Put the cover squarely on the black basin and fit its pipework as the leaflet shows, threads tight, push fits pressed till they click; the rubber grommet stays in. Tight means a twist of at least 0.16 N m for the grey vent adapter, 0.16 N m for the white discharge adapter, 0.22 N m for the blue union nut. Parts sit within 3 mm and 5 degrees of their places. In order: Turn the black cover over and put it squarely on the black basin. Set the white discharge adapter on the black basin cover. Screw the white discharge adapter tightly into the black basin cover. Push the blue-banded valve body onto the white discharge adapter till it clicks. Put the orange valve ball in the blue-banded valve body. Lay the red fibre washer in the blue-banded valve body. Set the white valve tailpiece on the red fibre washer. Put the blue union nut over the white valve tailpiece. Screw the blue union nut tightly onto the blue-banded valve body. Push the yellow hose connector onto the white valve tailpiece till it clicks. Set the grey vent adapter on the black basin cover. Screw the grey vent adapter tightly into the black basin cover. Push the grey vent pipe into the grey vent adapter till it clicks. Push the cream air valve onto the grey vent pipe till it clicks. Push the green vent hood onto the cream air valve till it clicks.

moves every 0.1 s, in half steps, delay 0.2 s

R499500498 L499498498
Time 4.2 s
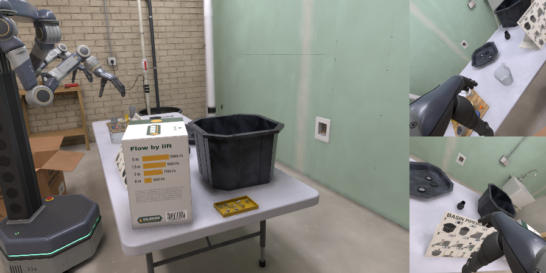C516 R377552633500600500600500506096t515488623i521606624m504606625r487607622l472604602e315543577 L285544767500600500400500495096t515512623i521394624m504394625r487393622l472396602e239521702

hold
Li501500500r500511501l500502501
R499498498 Li502500500m501500500r500542494l502524507
Li502500500m502500500r502563467l506554496
Lr503550448l507560468
Ll505537455
Ll501510465
Ll500500486
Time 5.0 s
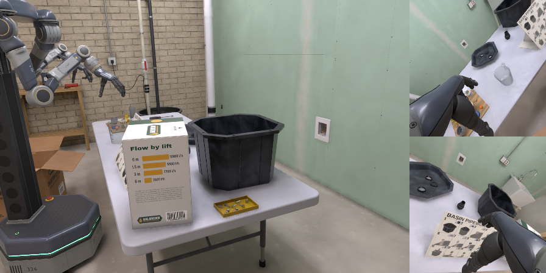C516 R377552633500600500600500506096t515488623i521606624m504606625r487607622l472604602e315543577 L285544767500600500400500495096t515512623i523394624m506394625r489457590l477451597e239521702

Lr500499495l500499494
hold
Ri501500500r500489501l500498501 Lr500500498
Ri502500500m501500500r500458494l502476507 Lr500500499
Ri502500500m502500500r502437467l506446496
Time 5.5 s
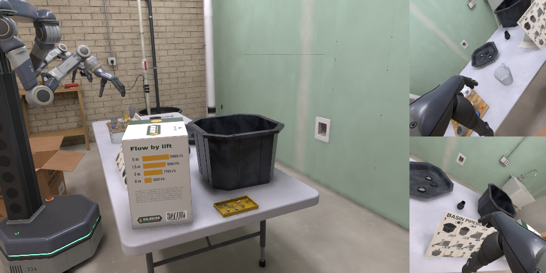C516 R377552633500600500600500506096t515488623i521606624m504606625r487607622l472604602e315543577 L285544767500600500400500495096t515512623i523394624m506394625r490460567l479461560e239521702

Rm502500500r503450448l507440468
Rl505463455
Rr501497480l501490465
Rl500500486
Rr500501495l500501494
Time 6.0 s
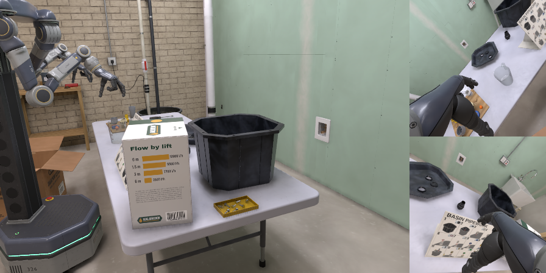C516 R377552633500600500600500506096t515488623i523606624m506606625r490539575l479538576e315543577 L285544767500600500400500495096t515512623i523394624m506394625r490460566l479461560e239521702

B503500500
Rr500500498 B510500500
Rr500500499 B520499500
B531499500
B540498501
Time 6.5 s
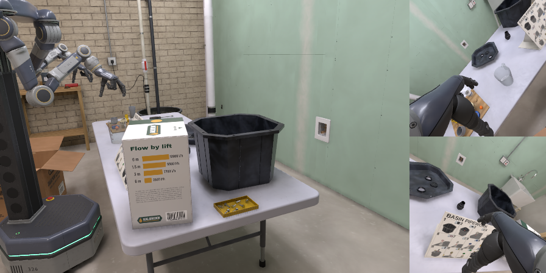C516 R378551633500600500600500506096t515488623i523606624m506606625r490540566l478539560e317543577 L286544767500600500400500495096t515512623i523394624m506394625r490460566l479461560e240521702

B547498501
B553498500
B558498500
B561498501
B562498501
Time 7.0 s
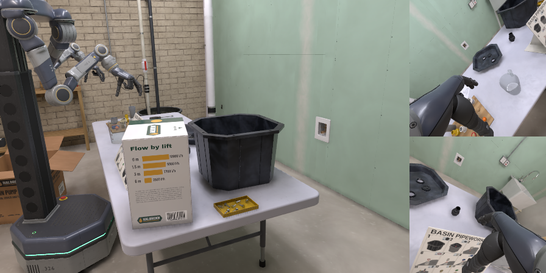C516 R402551634500600500600500506096t515488623i523606624m506606625r490540566l479539560e340543578 L310544767500600500400500494096t515512623i523394624m506394625r490460566l479461560e263521702

B562498500
B560498500
B556498501
B551498501
B545498500
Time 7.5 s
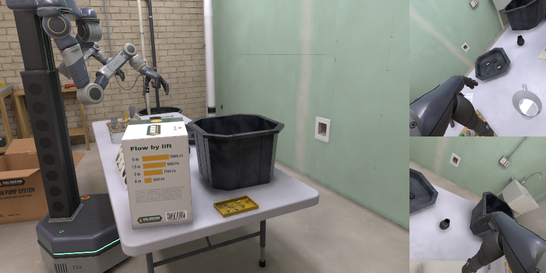C516 R437552635500600500600500506096t515488623i523606624m506606625r490540566l479539560e374543578 L344544768500600500400500494096t515512623i523394624m506394625r490460566l479461560e297521703

B537499500
B527499500
B518499500
B508500500
hold
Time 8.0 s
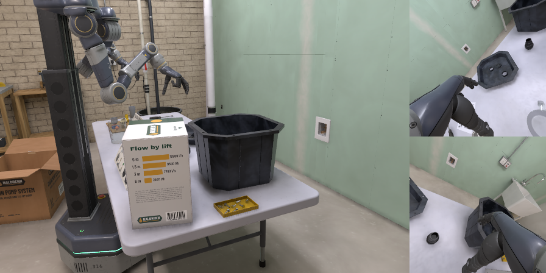C516 R460552636500600500600501506096t515488623i523606624m506606625r490540566l479539560e397543579 L367544769500600500400500494096t515512623i523394624m506394625r490460566l479461560e320521703

hold
hold
hold
hold
hold
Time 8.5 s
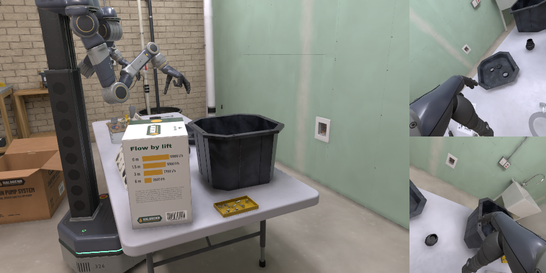C516 R461551636500600500600500506096t515488623i523606624m506606625r490540566l479539560e399543579 L368544769500600500400500494096t515512623i523394624m506394625r490460566l479461560e322521704

hold
hold
hold
L498508497498498501500
L497524492497494502500
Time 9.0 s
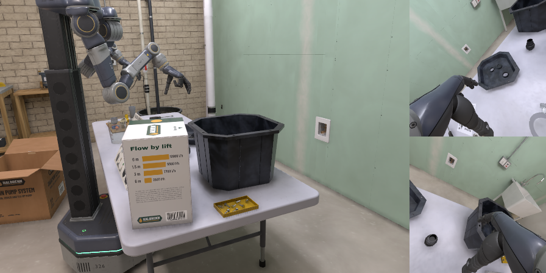C516 R461552636500600500600500506096t515488623i523606624m506606625r490540566l479539560e399543579 L369544769500600500400500494096t515512623i523394624m506394625r490460566l479461560e322521704

L496542486494490502500
L497560481492488503500
L499578472489486505500
L504592465487482506500
L514600458487482506500e539546449
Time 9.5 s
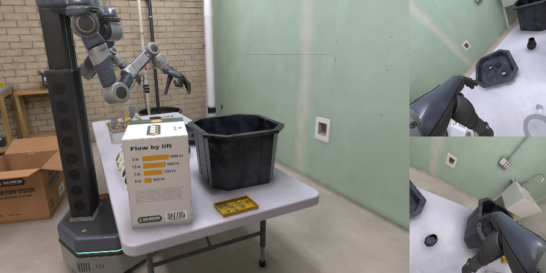C516 R461552636500600500600500506096t515488623i523606624m506606625r490540566l479539560e399543579 L368554767498600495401498487096t515512623i523394624m506394625r490460566l479461560e324525699

L527604452487482506500e551548446
L538606448489482505500e557546445
L553600445492486505500e564542445
L569590449493488504500e573538451
L584576456495488503500e581534456
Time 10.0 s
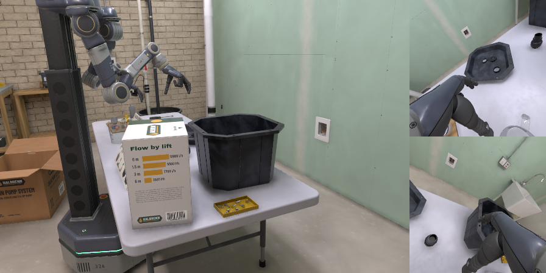C516 R461552636500600500600500506096t515488623i523606624m506606625r490540566l479539560e399543579 L374582754495598482405490471096t515512623i523394624m506394625r490460566l479461560e336537685

L596560465498490501500e587528461
L604542477504494500500e589522469
L608524491509496499500e589516476
L608506505512496497500e589510486
L603490517515494498500e581502493
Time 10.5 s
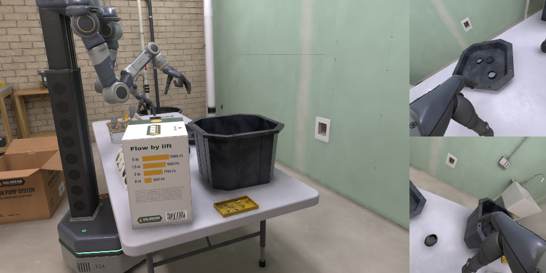C516 R462552636500600500600500506096t515488623i523606624m506606625r490540566l479539560e399543579 L398602744495598479408487463096t515512623i523394624m506394625r490460566l479461560e358545674

L593480526515494498500e574498500
L582472528517496496500e564496504
L567468531517498496500e552496507
L553468528514498496500e541494509
L537474524511498498500e531494508
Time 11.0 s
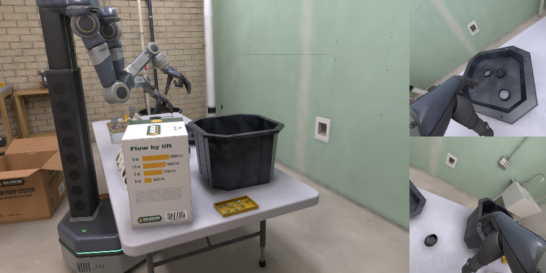C516 R462552636500600500600500506096t515488623i523606624m506606625r490540566l479539560e399543579 L426600750498600491410494457096t515512623i523394624m506394625r490460566l479461560e381546672

L524482515506498498500
L510490505503498498500
hold
hold
hold
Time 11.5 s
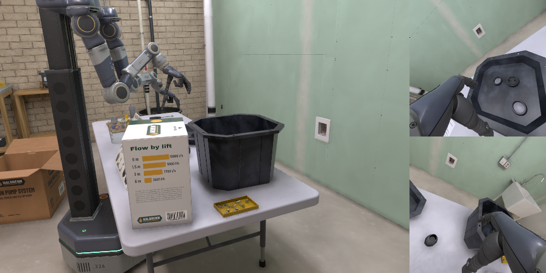C516 R462552636500600500600500506096t515488623i523606624m506606625r490540566l479539560e399543579 L436594756500600499411500455096t515512623i523394624m506394625r490460566l479461560e388545674

hold
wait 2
L496496498
hold
L499498498
hold
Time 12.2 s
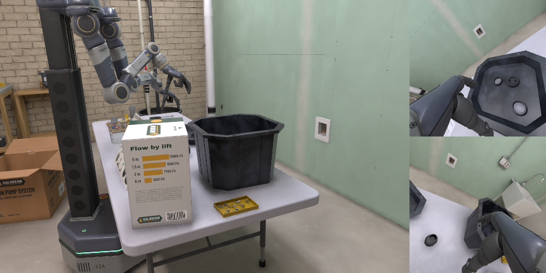C516 R462552636500600500600500506096t515488623i523606624m506606625r490540566l479539560e399543579 L435594755500600500411500455096t515512623i523394624m506394625r490460566l479461560e388545674

R498494497t500504501i500493501m500496500 L503498498t500496501i500507501m500504500
R499472491502492496500t500512501i500485501m500488500 L524500501500498500500t500488501i500514501m500512500
R500446486506484491500i501486501m500488500 L552502503500496500500i501507501m500512500
R499422479510476489500t500511500i501496500m500488500 L576504504501492502500t500494500i501504500m500505500
R498406475510472489500t500505500i500497500m500495500 L591506506503490501500t500498500i500499500
R500400474510470486500i499500500m500499500 L599504506502490499500t500490501i499506500m500505500r500500499l500500499
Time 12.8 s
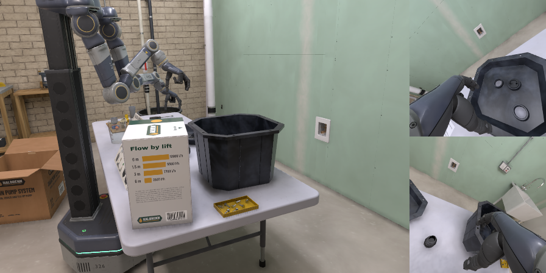C516 R462546635503600502599497512081t515498624i523592626m506596625r490540566l479539560e400543579 L441594756500600499411500454082t515502624i523406626m506404625r490460566l479461560e392544674

R500400474510470486500t500510501i499494500m500497500r500500499l500500499 L597504507500490500500t500497500i500502500m500503500r500499500l501500500
R498398475510470486500t500502500i500499500m500498500r500501500l501500500 L589504505500492500500t500489500i500504500m500505500r500500499l500500499
R498398475511468488500t500507500i500498500m500496500r500500499l500500499 L576502504502494499500t500503500i500499500m501500500r500500501l500500501e554470513
R500400474511468488500t500497500i501502500m501500500r500500501l500500501 L553502502502494499500t500504500
R500400474510470486500t500497500m500501500 L532500501m500499500
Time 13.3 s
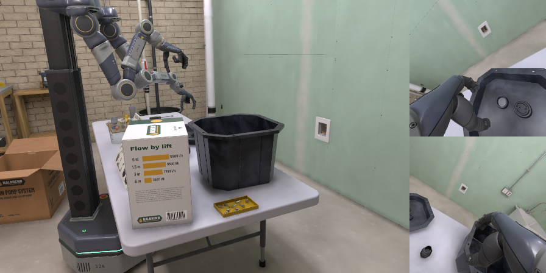C516 R462518629513598514591482538065t515508625i523587626m506589625r490540566l479539559e409540579 L468596758499600499416499446070t515494625i524409626m506409625r490460566l479461559e409537678

R497400473510470486500 L513498501
R498398475511470488500e575440483 L502498499
R500398474511470488500e575432457
R500402474511470488500e566430439
R499410477511472488500e551436439
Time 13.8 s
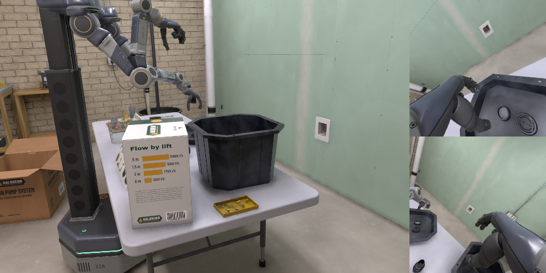C516 R463490622519594529572467560069t515505625i524589626m506589625r490540567l478539560e430526579 L476597759500600500417500444074t515498625i523408626m506408625r490460567l479461560e415533680

R499420479510474489500e537444443
R498442485507482493500e521458451
R497466492505488497500e510476463
R498484497e503490479
hold
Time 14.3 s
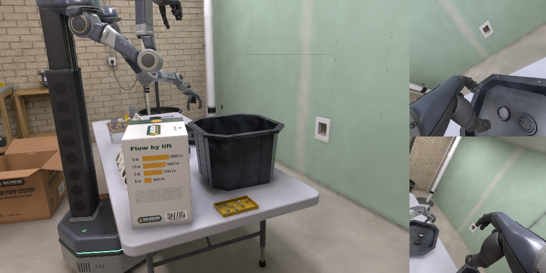C516 R464467617520589541552455572069t515505625i524589626m506589625r490540567l478539560e443509563 L476597759500600500417500444075t515498625i523408626m506408625r490460567l479461560e415533680

hold
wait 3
R496498498
hold
R496498498
hold
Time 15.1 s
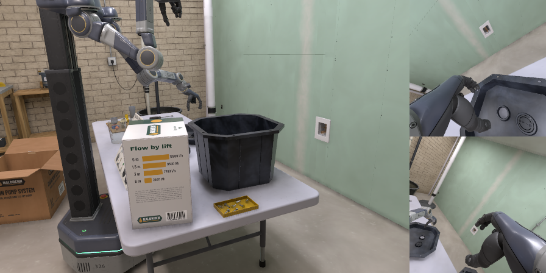C516 R464465617520588543550454573069t515505625i524589626m506589625r490540567l478539560e444507561 L476597759500600500417500444075t515498625i523408626m506408625r490460567l479461560e415533680

hold
R496500498
R496508498e498510501 L497506499e503506501
R497520499e498522501 L497518499e503520501
R499532498e500534500 L499532498e500534500
R499544498e497546499 L500544500e501540502
R499554498e493556500 L500552500e500542504
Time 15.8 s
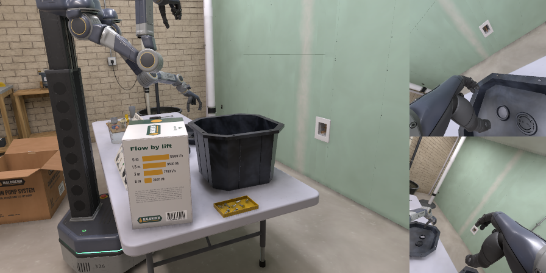C516 R463469617520588543550453573069t515505625i524589626m506589625r490540567l478539560e443510561 L476600759500600500417500444075t515498625i523408626m506408625r490460567l479461560e415535680

R497548499e496550500 L499546498e499542503
R497540499e498544501 L497542499e500540500
R497538499e500540500 L497538499e502540499
R497538499e500540500 L499536498e502540499
R497538499e500540500 L499538498e500540500
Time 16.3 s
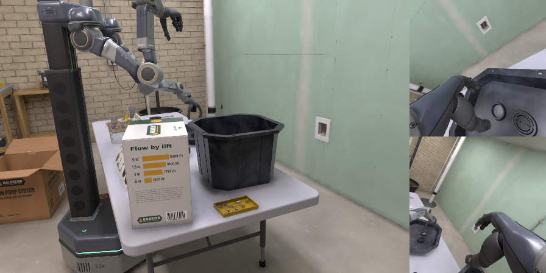C516 R464482617520588543550453573069t515505625i524589626m506589625r490540567l478539560e443523561 L476614759500600500417500444075t515498625i523408626m506408625r490460567l479461560e415547681

R497538499e500542500 L499538498e501540502
R497540499e500542500 L497538499e500540500
R496538498e500542500 L497538499e503540501
R498532497e503536501 L499532498e502540499
R499520498e507524500 L500520500e503534498
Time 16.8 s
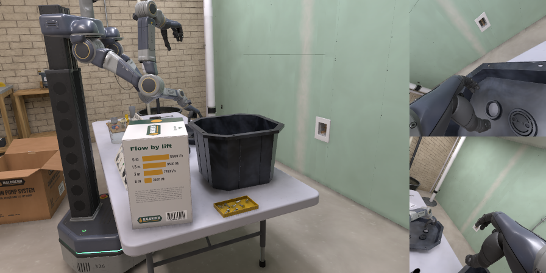C516 R463493617520588543550454573069t515505625i524589626m506589625r490540567l478539560e443534561 L476625759500600500417500444075t515498625i523408626m506408625r490460567l479461560e415558681

R497508499
hold
hold
hold
hold
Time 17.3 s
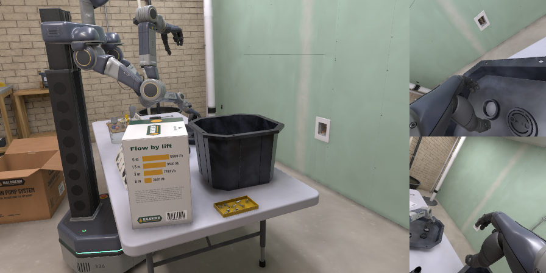C516 R463497617520588543550453573069t515505625i524589626m506589625r490540567l478539560e444539561 L476628759500600500417500444075t515498625i523408626m506408625r490460567l479461560e415565680

L497520499
L494538499
L493544500502498499500
L496542500
L497540499
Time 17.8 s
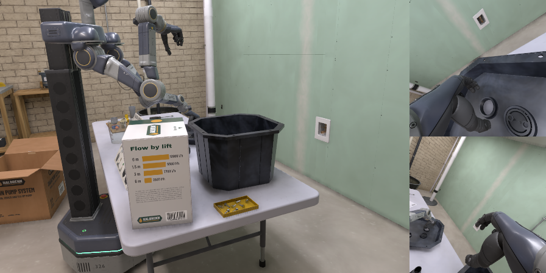C516 R463497617520588543550454573069t515505625i524589626m506589625r490540567l478539560e444539561 L476634759500600500417500444075t515498625i523408626m506408625r490460567l479461560e415565681

L497536499r500500499
L499530498
L500520500
L500508500
hold
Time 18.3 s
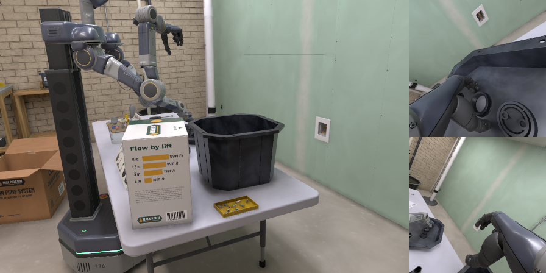C516 R463497617520588543550454573069t515505625i524589626m506589625r490540567l478539560e444539561 L475644759500600501418500443075t515498625i523408626m506409625r490460566l479461560e414566685

hold
Lt500497500i500503500m500504501
Lt500496500m500505501
Li500503500m500505500
Lt500496500i500504500m500505500
L495506496t500496500m500505500
Lt500495500i500504500m500505500
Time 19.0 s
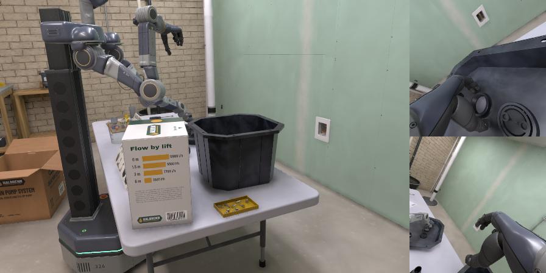C516 R463497616520588543550454573069t515505625i524589626m506589625r490540567l478539560e444539561 L476644759500600501418501443070t515496624i523411626m506412625r490460566l479461560e414565685

Li500504500m500505500
Lt500495500m500505500
Lt500495500i500504500m500505500
Lt500495500i500504500m500505500
Lt500494500i500499500m500505500
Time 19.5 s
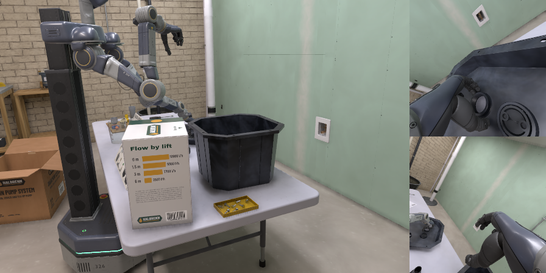C516 R463497616520588543550453573069t515505625i524589626m506589625r490540567l478539560e444539561 L476644759500600501418501443062t515494624i523415626m506418625r490460566l479461560e414565685

Lm500501500
Lt500494500
hold
Lt500494500
hold
Lt500494500
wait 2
Lt501489499i500505500m500505499l500500499
Lt503468493i499516499m500516496r500500498l500500497
Lt505450481i498527495m499525491r500500497l501500497
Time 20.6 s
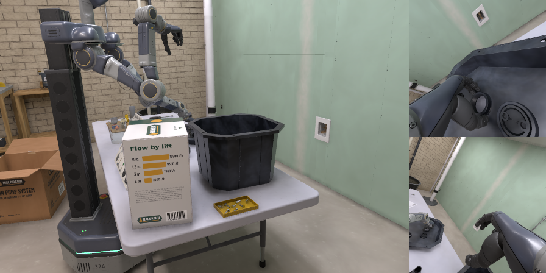C516 R463497616520588543550453573069t515505625i524589626m506589625r490540567l478539560e444539561 L475644759500600501418500443054t515487624i523415626m506421625r490460566l479461560e414565685

Lt506446477i498525495m499527490r500500497
Lt507445475i498524494m499531488r500500497l501499497
Lt507445474m500532487r500500497
Li498525493r500500497l500500498
Lr500500497l500500498
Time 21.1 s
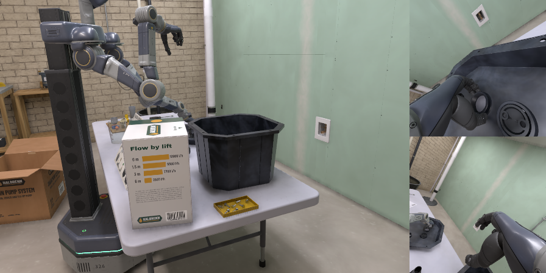C516 R463497616520588543550453573069t515505625i524589626m506589625r490540567l478539560e444539561 L475644759500600501418500443045t515483624i523423625m505423625r490460562l479460556e414565685

hold
R500492500e500494500 L500498496i497524494r500499498l500499498e503490501
R500478500e500480500 L500484496e503476501
R497464499e500466500 L501466497e501464502
R493452497e502456499 L498444501r499499498l500499499e502458499
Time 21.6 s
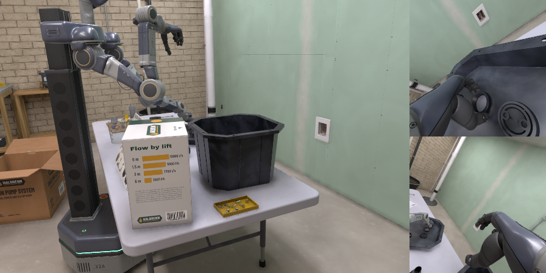C516 R463496617520588543550454573069t515505625i524589626m506589625r490540567l478539560e444539561 L475644759500600500418500443045t516483624i524423625m509423625r491460558l479460553e414565685

R492446495e504450500 L498434501e502456496
R497450495e503454501 L499434498e502458496
R498458497e500462500 L499444498r500498499l500500499e504456500
R498462497e497464499 L499454498e505454504
R498460497e497464499 L500452500e506454506
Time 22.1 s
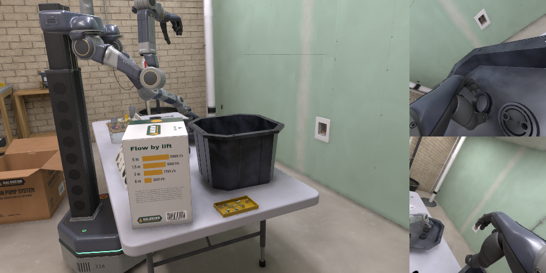C516 R463484617520588543550454573069t515505625i524589626m506589625r490540567l478539560e445526561 L475632759501600501418501443045t516483624i525423625m510423625r490459556l478458551e413555684

R496458498e498462501 L499450498e505456504
R496458498e498462501 L499450498498500504500e505456504
R497460495e499462498 L496452498e505456504
R497464495e497468499 L497456499e505456504
R496474498e491478501 L499468498e505456508
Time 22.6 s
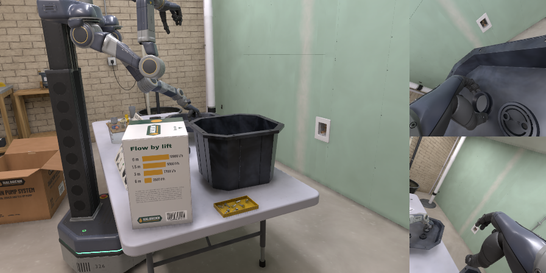C516 R464473617520588543550454573069t515505625i524589626m506589625r490540567l478539560e445514561 L475621759500600501418501443045t516483624i525423625m510423625r490457556l478458551e413543684

R496488498 L499480498e505472508
Lt507444473e503490505
hold
hold
hold
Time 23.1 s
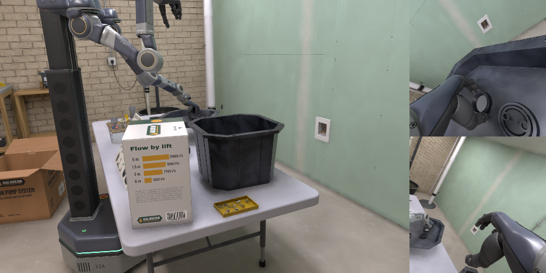C516 R463467617520588543550454573069t515505625i524589626m506589625r490540567l478539560e443509561 L475615759500600501418500443045t516483624i525423625m510423625r490457556l478458551e413535685

L498474497
L501454497497500499500
L511432491494500494500
L525420479491498489500e513494475
L545428467485494481500e518490477
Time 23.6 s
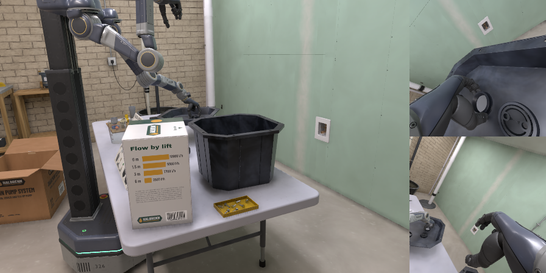C516 R464467617520588543550454573069t515505625i524589626m506589625r490540567l478539560e444509561 L476610759501600500418501443045t516483624i525423625m510423625r490457556l478458551e413536684

L560444457481494474500e517488482
L564454452480494472500t509444472i497523494m495533486e515490486
L563456453477494472500e515490486
L558454454477494472500m499532487e515490486
L555452453477494472500i497524494m507525490e514488484
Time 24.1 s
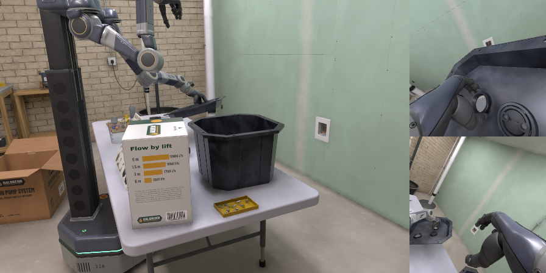C516 R464467617520588543550454573069t515505625i524589626m506589625r490540567l478539560e444509561 L492595748524596486422511439044t515483624i524423625m501425625r490457556l478458551e416535677

L553450452476494473500e512488485
L548450453473496472500t500445473i497526494e512488485
L546448454473496472500e512488485
L544446453474496474500m503527488e511488484
L538444452474498474500e511488484
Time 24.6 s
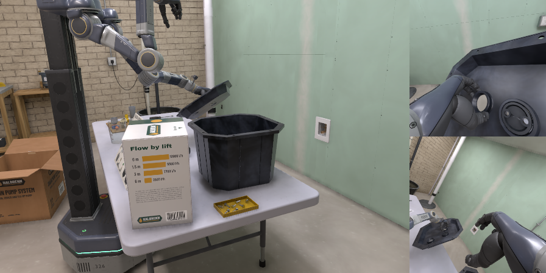C516 R464467617520588543550454573069t515505625i524589626m506589625r490540567l478539560e444509561 L508582735551580469430518431043t517483624i525423625m502426625r490457556l478458551e418533673

L535444454472498475500i496524494m502531487e511490484
L532442454472498475500e513490483
L532440454472500475500e513488483
L528440454471500476500t518446474m502533485e511488484
L523442454471502476500e508488483
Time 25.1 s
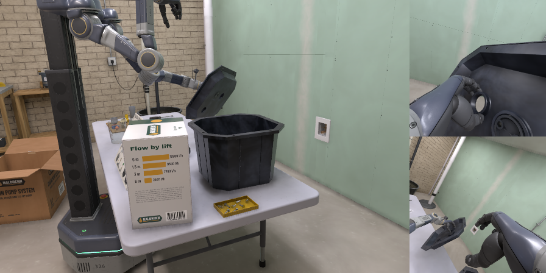C516 R464467617520588543550454573069t515505625i524589626m506589625r490540567l478539560e444509561 L520567721569555453436518425043t506481623i526424625m503423626r490457556l478458551e420531667

L519440455471502476500t519446473i495524493e510486482
L517438456471504476500
L513438456471504476500
L509438459472506478500t514445473m507530487
L504436462472506478500
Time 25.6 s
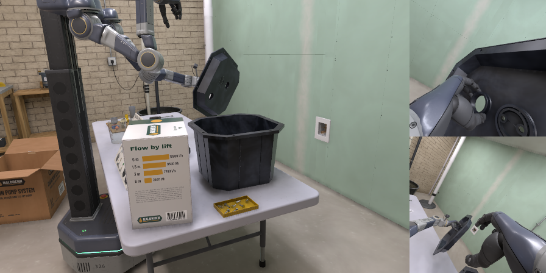C516 R464467617520588543550454573069t515505625i524589626m506589625r490540567l478539560e444509561 L527551708578522441438513423043t512482624i523423625m498425625r490457556l478458551e422528662

L500436462472506475500
L498438463472508475500
L496438464472508475500
L493438467472508475500
L490438469472508475500i495526493
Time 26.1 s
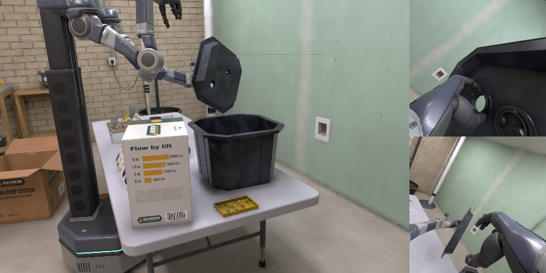C516 R464467617520588543550454573069t515505625i524589626m506589625r490540567l478539560e444509561 L528533698575488435436509424043t511482624i525423625m501424625r490457556l478458551e422525656

L485438472474508474500
L478438473474508474500e509484480
L475440476477508475500e510484482
L475442476477510475500e508484483
L471444481476508473500
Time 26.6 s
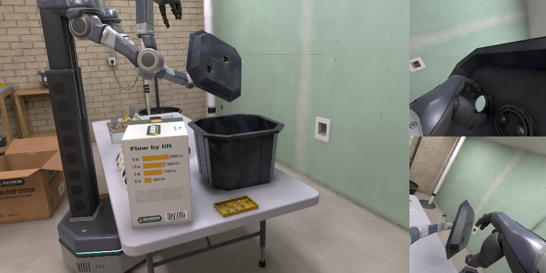C516 R464467617520588543550454573069t515505625i524589626m506589625r490540567l478539560e444509561 L524516690563454437432508427044t511482624i523423625m501424625r490457556l478458551e423522651

L468446483476508473500
L463448486477508472500
L459450488477506472500
L456454490477506472500
L454456491479506471500
